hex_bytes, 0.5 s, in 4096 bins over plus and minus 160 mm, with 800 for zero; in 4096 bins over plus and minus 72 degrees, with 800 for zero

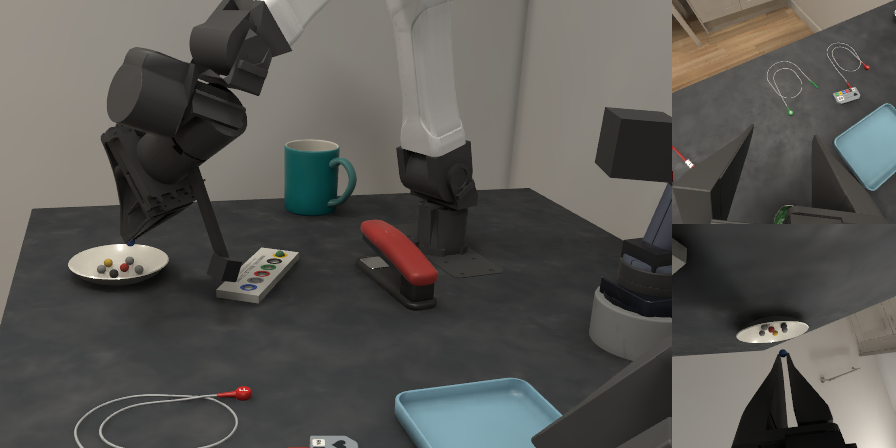R -208 289 822, -67 60 44, -54 1 -84, 8. L 95 201 287, -66 73 18, 39 13 91, 75. Camera 1130, 1 31 95, 100 -4 0

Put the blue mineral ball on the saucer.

800817846800802810F4B800800800800800800000
